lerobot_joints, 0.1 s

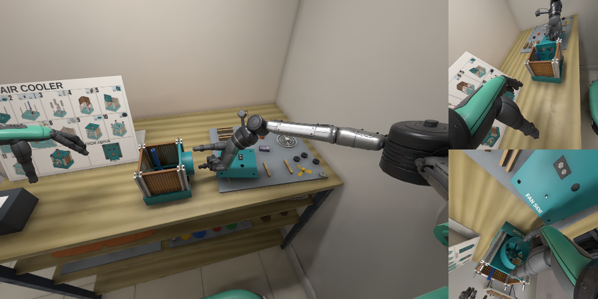R joints 73 45 -91 85 124 -47 110, 517 -41 109, 6 99 -10, -2 -10 -100, 50, tips 15 2 127, 15 90 126, 7 43 74, -10 40 66, -21 39 59. L joints 49 63 -35 87 100 -77 -35, 501 321 192, -13 -11 -98, -64 77 0, 96, tips 15 12 123, 21 -106 124, 4 -106 125, -13 -107 122, -28 -104 102. Torso joints 310. Base. Head -14 41. Camera 109 -20 549, 69 -18 -70, -23 -97 1
{"right_j1.pos": 73.4, "right_j2.pos": 45.3, "right_j3.pos": -91.4, "right_j4.pos": 84.7, "right_j5.pos": 123.6, "right_j6.pos": -46.8, "right_j7.pos": 110.1, "right_grip.pos": 52, "right_thumb_x.pos": 15.4, "right_thumb_y.pos": 1.8, "right_thumb_z.pos": 126.5, "right_index_x.pos": 15.2, "right_index_y.pos": 90.4, "right_index_z.pos": 126.0, "right_middle_x.pos": 6.6, "right_middle_y.pos": 43.1, "right_middle_z.pos": 74.1, "right_ring_x.pos": -10.1, "right_ring_y.pos": 40.0, "right_ring_z.pos": 66.1, "right_little_x.pos": -21.3, "right_little_y.pos": 38.7, "right_little_z.pos": 59.3, "left_j1.pos": 48.6, "left_j2.pos": 63.1, "left_j3.pos": -34.9, "left_j4.pos": 86.6, "left_j5.pos": 99.7, "left_j6.pos": -77.0, "left_j7.pos": -34.9, "left_grip.pos": 100, "left_thumb_x.pos": 15.1, "left_thumb_y.pos": 12.0, "left_thumb_z.pos": 123.1, "left_index_x.pos": 21.1, "left_index_y.pos": -105.7, "left_index_z.pos": 124.2, "left_middle_x.pos": 4.0, "left_middle_y.pos": -106.2, "left_middle_z.pos": 125.3, "left_ring_x.pos": -12.5, "left_ring_y.pos": -106.9, "left_ring_z.pos": 121.5, "left_little_x.pos": -28.1, "left_little_y.pos": -104.4, "left_little_z.pos": 102.2, "t1.pos": 310.3, "forward.pos": 0.0, "left.pos": 0.0, "turn_left.pos": 0.0, "pan.pos": -13.6, "tilt.pos": 41.2}

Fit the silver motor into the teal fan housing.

{"right_j1.pos": 82.0, "right_j2.pos": 43.9, "right_j3.pos": -98.7, "right_j4.pos": 87.5, "right_j5.pos": 116.6, "right_j6.pos": -48.0, "right_j7.pos": 124.6, "right_grip.pos": 46, "right_thumb_x.pos": 15.3, "right_thumb_y.pos": 4.7, "right_thumb_z.pos": 124.4, "right_index_x.pos": 15.2, "right_index_y.pos": 82.0, "right_index_z.pos": 125.1, "right_middle_x.pos": 6.6, "right_middle_y.pos": 43.1, "right_middle_z.pos": 74.0, "right_ring_x.pos": -10.1, "right_ring_y.pos": 40.3, "right_ring_z.pos": 65.5, "right_little_x.pos": -21.1, "right_little_y.pos": 38.7, "right_little_z.pos": 59.3, "left_j1.pos": 48.4, "left_j2.pos": 63.0, "left_j3.pos": -34.9, "left_j4.pos": 86.5, "left_j5.pos": 99.7, "left_j6.pos": -76.9, "left_j7.pos": -35.0, "left_grip.pos": 100, "left_thumb_x.pos": 15.1, "left_thumb_y.pos": 12.0, "left_thumb_z.pos": 123.1, "left_index_x.pos": 21.1, "left_index_y.pos": -105.7, "left_index_z.pos": 124.2, "left_middle_x.pos": 4.0, "left_middle_y.pos": -106.2, "left_middle_z.pos": 125.3, "left_ring_x.pos": -12.5, "left_ring_y.pos": -106.9, "left_ring_z.pos": 121.5, "left_little_x.pos": -28.1, "left_little_y.pos": -104.4, "left_little_z.pos": 102.2, "t1.pos": 311.5, "forward.pos": 0.1, "left.pos": 0.0, "turn_left.pos": 0.0, "pan.pos": -13.5, "tilt.pos": 41.2}
